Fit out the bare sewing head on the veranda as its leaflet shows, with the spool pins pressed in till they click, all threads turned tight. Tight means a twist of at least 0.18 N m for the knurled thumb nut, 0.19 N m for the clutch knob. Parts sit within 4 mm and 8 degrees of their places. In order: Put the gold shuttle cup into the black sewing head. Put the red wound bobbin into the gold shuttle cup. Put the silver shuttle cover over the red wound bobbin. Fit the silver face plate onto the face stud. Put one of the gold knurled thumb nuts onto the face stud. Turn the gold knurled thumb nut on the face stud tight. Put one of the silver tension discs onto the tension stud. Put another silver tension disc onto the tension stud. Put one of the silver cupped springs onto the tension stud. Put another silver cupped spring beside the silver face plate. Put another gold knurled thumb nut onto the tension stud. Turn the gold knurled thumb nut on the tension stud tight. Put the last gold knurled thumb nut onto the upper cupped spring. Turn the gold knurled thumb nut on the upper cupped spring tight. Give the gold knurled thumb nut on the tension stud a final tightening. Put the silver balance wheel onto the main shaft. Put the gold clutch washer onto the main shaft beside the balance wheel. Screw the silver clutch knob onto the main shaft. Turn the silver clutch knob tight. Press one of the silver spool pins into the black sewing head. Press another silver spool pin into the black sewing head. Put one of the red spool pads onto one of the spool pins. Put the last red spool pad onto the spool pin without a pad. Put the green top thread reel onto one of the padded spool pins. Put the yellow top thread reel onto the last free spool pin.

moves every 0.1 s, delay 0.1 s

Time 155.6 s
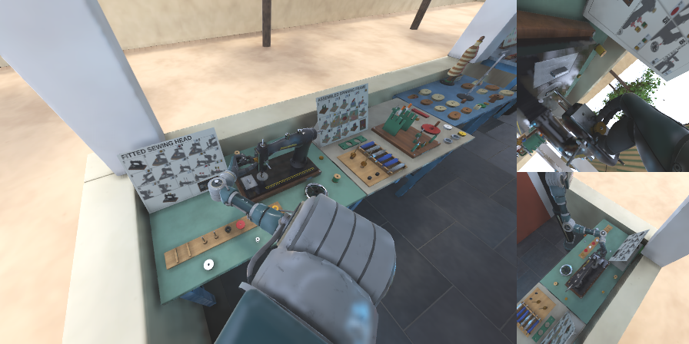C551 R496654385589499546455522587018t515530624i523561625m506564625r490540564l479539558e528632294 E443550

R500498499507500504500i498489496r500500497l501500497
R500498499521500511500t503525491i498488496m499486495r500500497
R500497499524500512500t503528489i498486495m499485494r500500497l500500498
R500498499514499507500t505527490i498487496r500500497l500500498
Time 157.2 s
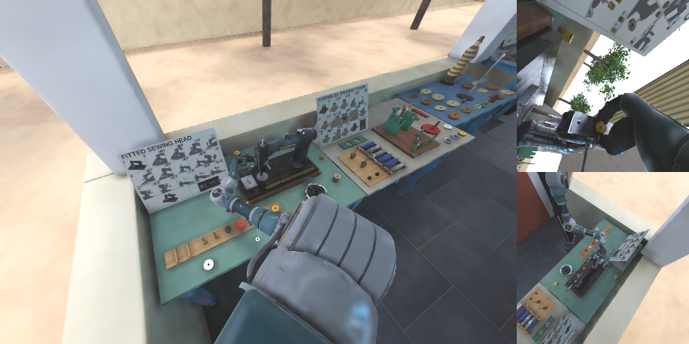C551 R496654385589499547455476586016t511531624i525559625m508564625r490543556l478541551e527632294 E443550

hold
Rt504530487m498482491
hold
R500496497t495522490m498481491
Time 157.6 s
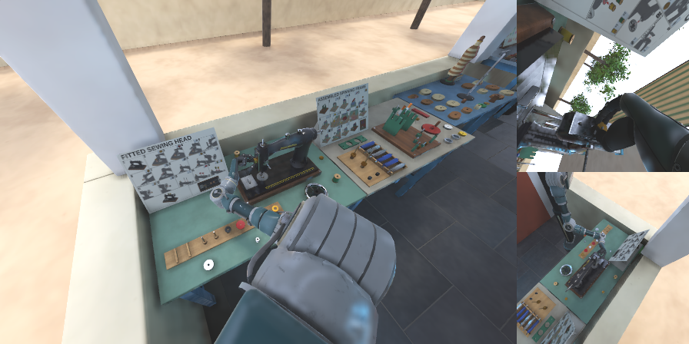C551 R495655385588500547455476586000t527545619i524556624m507563625r490543556l478541551e527632293 E443550

Rt492514494i497487495m498483493
hold
Rt495511495
R502497494t494501500i498495498m500491496r500499502l500499501
Rt491484505i500507501m500502499r500499503l501498505
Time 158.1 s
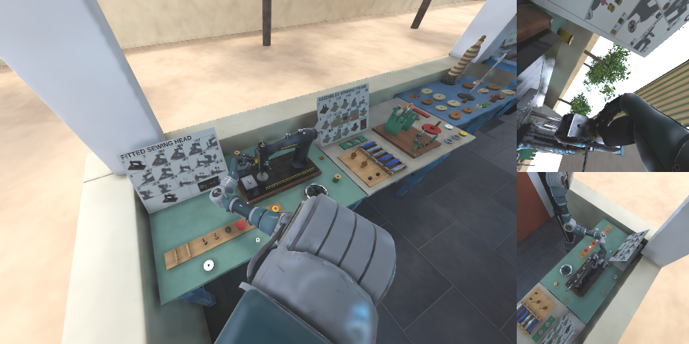C551 R495654384588500547455476586000t527551618i524555624m506561625r490543556l478541551e527632292 E443550

Rt490471507i500516501m500511500r500497508
Rt488468507i500516501m500511500r500499505
Rt487464507i500512501m500510501l500500502
Rt486476501i500504500m500503500r500500502l500500502
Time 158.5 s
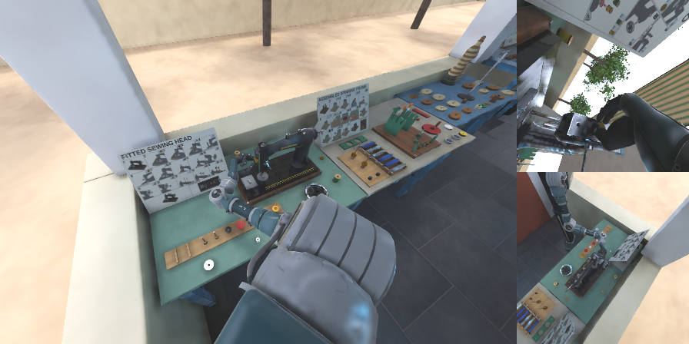C551 R495654384589500547455475586021t523532623i524568625m506569625r490541562l479539556e527632293 E443550

Rt496496500
Rt500506500m500499500l500500502
Rt503509500r500500502l500500502
hold
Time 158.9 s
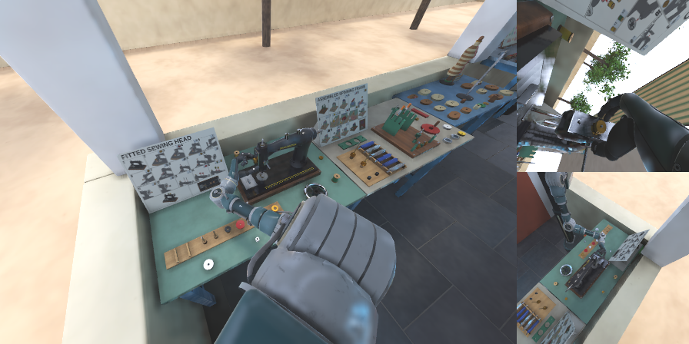C551 R495654385589499546455475586041t513516625i524572625m506573625r490541564l478539558e526632294 E443550

hold
hold
hold
R501499498498498498500
R501499498496495497500
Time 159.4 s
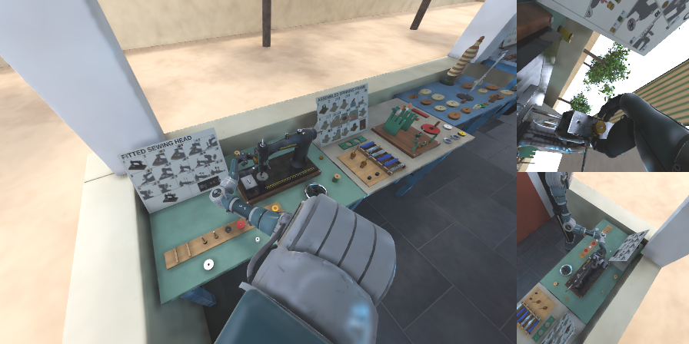C551 R495654385589499546455475586036t515521625i524572625m506572625r490541566l478539559e527632294 E443550

R502499498496496497500
R501499499
hold
hold
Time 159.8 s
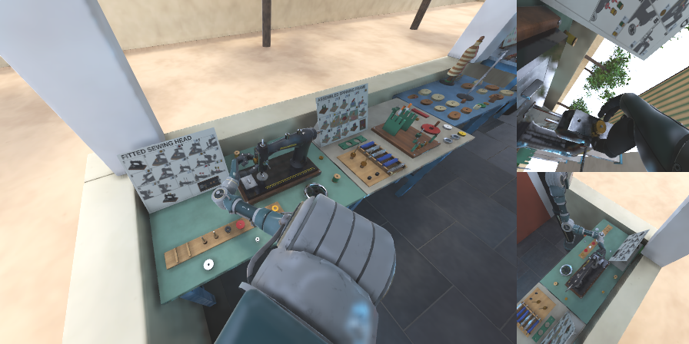C551 R496654385586499550450481585036t515521625i524572625m506572625r490541566l478539559e530632293 E443550

hold
hold
Rt500505500i500496500m500495500
hold
Rt500505500i500496500m500495500
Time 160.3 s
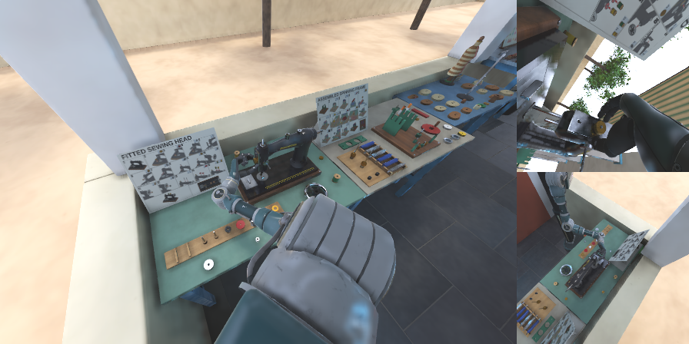C551 R496654385586499550450481585032t515523625i524570625m506570625r490541566l478539559e530632293 E443550

Rt500505500i500496500m500495500
Rt500505500i500496500m500495500
Rt500505500i500496500m500495500
Rt500500499i500496500m500500499
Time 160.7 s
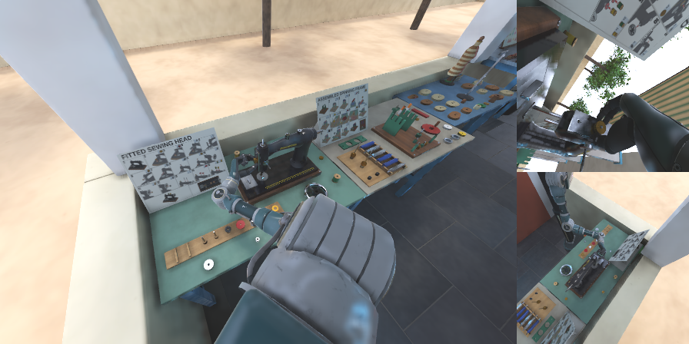C551 R496654385586499550450481585022t515528625i524565625m506565626r490541566l478539559e530632293 E443550

Rt500500499i500496500
Rt501508498i500498499m500495498
Rt502520495i499493498m500489497r500500498l501500498
Rt503526491i498490496m500486495r500500497
Ri498489497l501500497
